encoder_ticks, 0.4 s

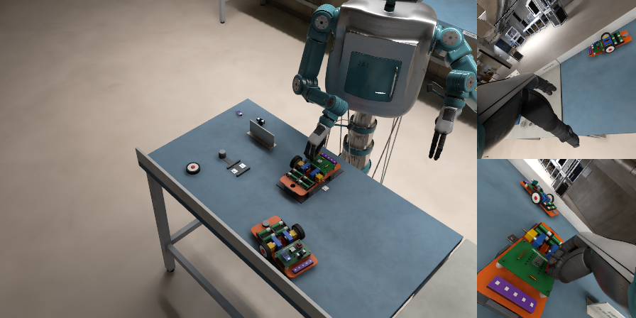R joints 10 10 -40 113 -26 -93 61, 410 -133 75, 8 -4 -100, 90 -44 9, 6, tips 14 36 124, 24 57 125, 6 58 124. L joints 47 45 -21 122 46 -105 38, 466 280 327, 0 0 -100, -100 0 0, 96, tips 15 12 123, 21 -106 124, 4 -106 125. Torso joints 430. Base. Camera 1804 127 1389, -66 -28 -69, -39 92 0
2160,2164,1598,3330,1754,990,2744,6,14,36,124,24,57,125,6,58,124,2584,2556,1809,3436,2574,851,2475,96,15,12,123,21,-106,124,4,-106,125,430,0,0,2048

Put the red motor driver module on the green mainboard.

2168,2180,1581,3310,1767,1000,2772,0,18,59,115,22,46,121,5,49,120,2588,2553,1807,3430,2573,850,2474,96,15,12,123,21,-106,124,4,-106,125,429,0,0,2048
